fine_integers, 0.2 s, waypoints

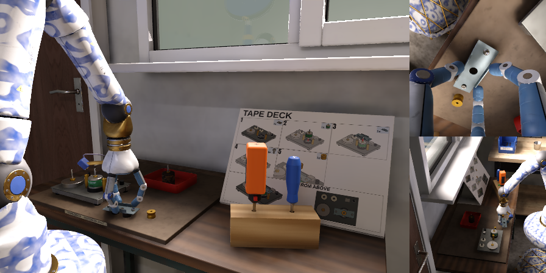R 341 175 39, -1 0 -100, 84 55 -1, 42, tips 0 -31 147, 23 15 146, -24 15 146. Base. Camera 45 -561 377, 60 77 -20, 79 -62 -1
34108,17515,3950,-14936,-27610,97,4219,0,-3148,14669,2280,1478,14575,-2439,1502,14588,0,0,0

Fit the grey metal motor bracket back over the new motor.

34111,17525,5127,-14935,-27610,94,2777,0,-2674,14487,2178,1165,14489,-2223,1144,14501,-1,4,1
